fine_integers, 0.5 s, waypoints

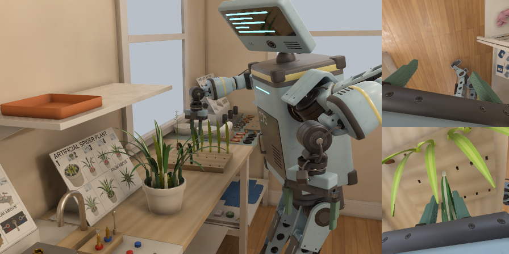R 299 -567 167, 2 3 -100, -88 47 -1, 31. L 137 524 227, -1 2 -100, 63 -78 -2, 110. Base. Camera 517 1375 686, -9 -97 -24, -99 10 -2
29897,-56746,16711,-15957,26659,170,3056,13713,52360,22702,-29412,-10421,-9,11000,0,0,0

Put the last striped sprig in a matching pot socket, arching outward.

29898,-56742,16686,-16000,26728,205,2256,13713,52362,22696,-29412,-10421,-7,11000,2,-4,-1
